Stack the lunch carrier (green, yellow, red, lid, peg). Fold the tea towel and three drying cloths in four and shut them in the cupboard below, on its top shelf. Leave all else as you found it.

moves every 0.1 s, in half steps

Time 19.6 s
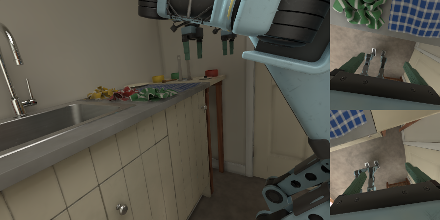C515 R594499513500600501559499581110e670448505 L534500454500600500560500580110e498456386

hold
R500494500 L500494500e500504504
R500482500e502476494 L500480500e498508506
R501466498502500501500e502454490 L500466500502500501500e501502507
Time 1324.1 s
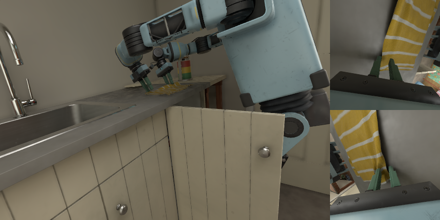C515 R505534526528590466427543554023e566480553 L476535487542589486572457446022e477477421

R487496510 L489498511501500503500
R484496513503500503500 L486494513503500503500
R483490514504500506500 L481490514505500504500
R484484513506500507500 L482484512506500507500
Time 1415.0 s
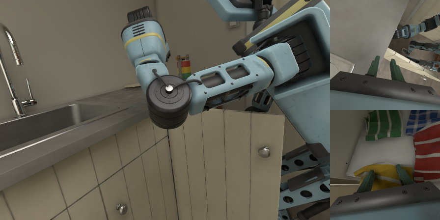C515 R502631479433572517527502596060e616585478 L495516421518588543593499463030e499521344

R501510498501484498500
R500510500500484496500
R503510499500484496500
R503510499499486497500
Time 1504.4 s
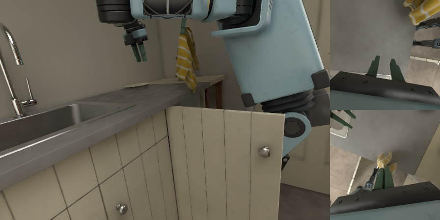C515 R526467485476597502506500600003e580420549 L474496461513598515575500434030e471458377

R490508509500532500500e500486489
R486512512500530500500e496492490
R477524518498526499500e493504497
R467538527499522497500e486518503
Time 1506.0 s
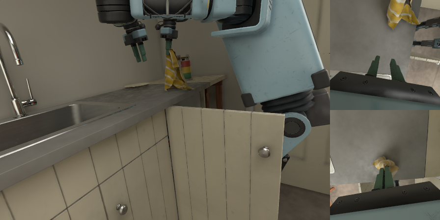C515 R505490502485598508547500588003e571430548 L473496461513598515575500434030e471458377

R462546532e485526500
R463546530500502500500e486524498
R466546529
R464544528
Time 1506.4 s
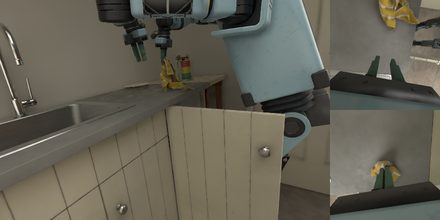C515 R497500508485599508549500587003e567436548 L473495461513598516575500434030e471458377

R466548529498500499500
R464544528
R466544529
R467544527
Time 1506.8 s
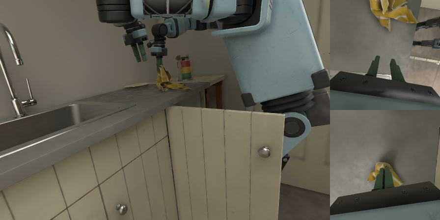C515 R489510515486599507549500587003e564444547 L473496461513598515575500434030e471458377

R467542527500500500500
R470540524
R473536523e485522489
R475532522500500500500e486518487
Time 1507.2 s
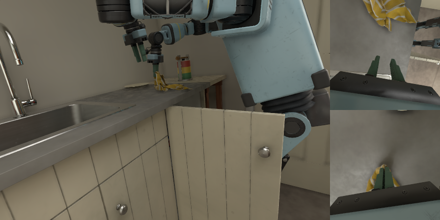C515 R483518519486599507549500587003e560451545 L473496461513598515575500434030e471458377

R476532520
R474530519500500500500
R474532519
R474530519
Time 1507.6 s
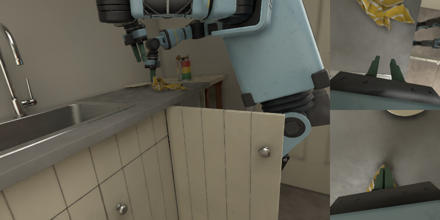C515 R477525524487599507549500587003e557456542 L473496461513598515575500434030e471458377

R476532520500500500500
R478530517
R480524516
R486516512
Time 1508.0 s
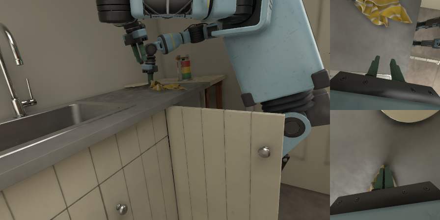C515 R473531527488599506549500587003e554462538 L473496461513598515575500434030e471458377

R492508508500500500500
R497504501
hold
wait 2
R499500502
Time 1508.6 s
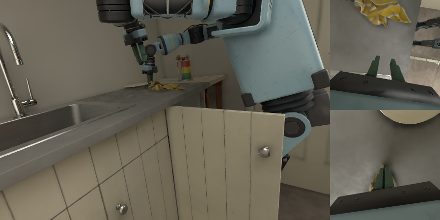C515 R472532528488599506548500587003e553464537 L473496461513598515575500434030e471458377

R499500502500500500507
hold
R498500499500500500511
hold
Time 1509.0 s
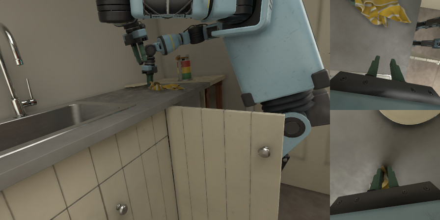C515 R472532528488599506548500587019e553464537 L473496461513598515575500434030e471458377

R497500501500500500509
R497494503 L499502502
R497486501500500500504 L500506504
R497468503 L505512509
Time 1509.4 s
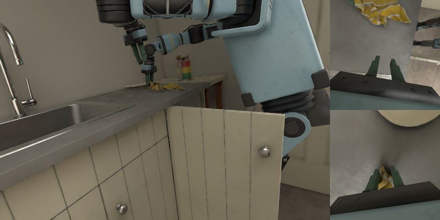C515 R471531529488599506548500587032e553463536 L473496462513598515575500434030e471458378

R495454507500500500503 L507516509
R497444507500498500500e502466501 L508518512
R502444505500494500500 L508520512
R520456504499486502500 L508518512
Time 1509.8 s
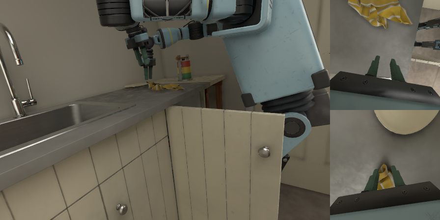C515 R471520530487599506547500588035e553457537 L475500464514598515575500434030e471460380

R536468502499478502504 L506514511503498499500
R547478503501474503500 L505512509503498497500
R553484499501472503500 L504510506503498497500
R555486498499470502500 L502510505
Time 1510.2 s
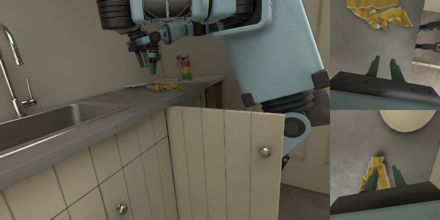C515 R480514530484599504529501596039e563452548 L476503466515597517576500435030e471462380

R555484499499468502504 L503512508503498499500
R554484501499468502500e550478541 L503512508503498497500
R555486499499470502500e549484538 L503512508
R557486498501470503500e550490536 L501510507501498498500
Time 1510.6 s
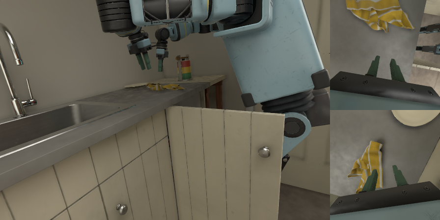C515 R492511530481598500506501600043e574448558 L477505468516597519577500436030e471463381

R556488500501470503503e550492535 L503512508501498498500
R553484499499470502500 L503510508503498499500
R551492493499470502500 L504514506503498497503
R547494487499470502500 L504510506
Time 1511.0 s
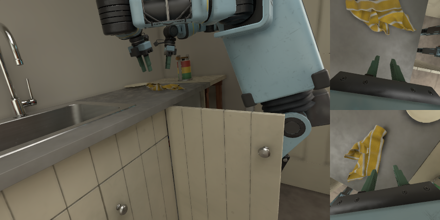C515 R504508530479598496483500598046e584447565 L478508469517596521578500437033e471465381

R545502482500472500500 L504512506
R540506478500472500500 L503512508
R538506477497470501500 L501512507501500498505
R539506475497470501500 L504510506
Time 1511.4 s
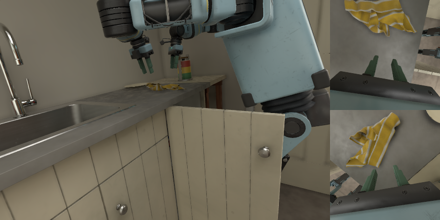C515 R513509525480598491461500592046e591449569 L478511471518596522578500437038e471466382

R539508475499472502500e520500509 L504510506503500499500
R539508475500472500500 L503512508
R539508475498472499500 L503512508503500499505
R539506475497472501500 L503510508
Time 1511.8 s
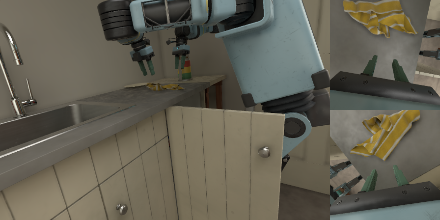C515 R522510520481597487442500582046e595449571 L479513472519595523578500437043e471468383

R538508477499472502500 L504512506500500500503
R535506478499472502500 L504510506500500500500
R530506480500476500500 L502510505501500498500
R522504485500484500500 L500506504
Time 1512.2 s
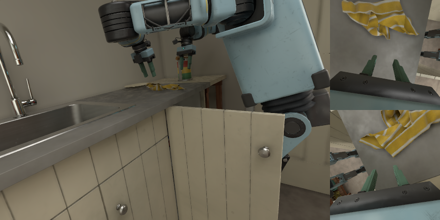C515 R529512515483597483427500568046e599451572 L480515474519595524578500437046e471469384

R512504492498492499500 L501504503
R505502498
R500500500500500500500
hold
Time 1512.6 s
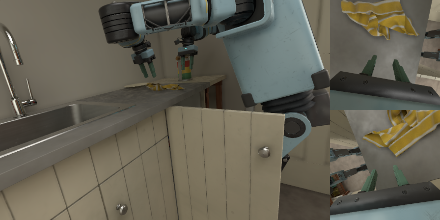C515 R531512514484597482425500566046e599452573 L480516474520595524578500437046e471470384

R500500500
hold
L500500500499502502500
L501500503499506502500
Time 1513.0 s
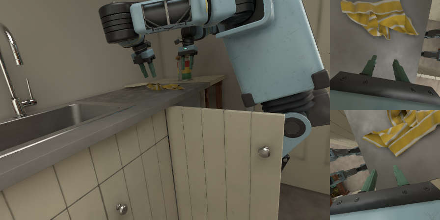C515 R531512514484597482425500566046e599452573 L480516474519595523577500436046e471469384

L506502507498514506500
L509504508497520507497e500490522
L511504509494524508500
L511502511493528510500
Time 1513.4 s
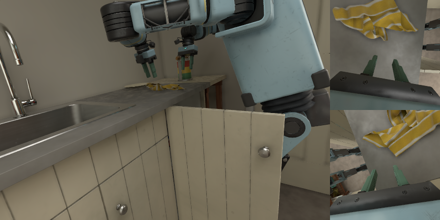C515 R531512514484597482425500566046e599451573 L482516476517597517566502425043e470468388

L512504512493530510500
L512502512495530511500
L511502511495528511500
L511504511495528511500
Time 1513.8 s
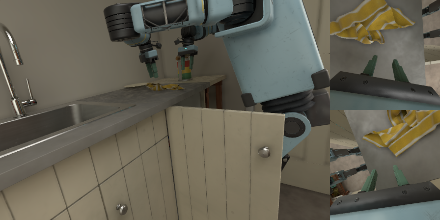C515 R531512514484597482425500566046e599451573 L484517479512599510547503412043e470467395

L512504512493530510500
L512504512493530510497
L512502512495528511500
L511502511495528511500
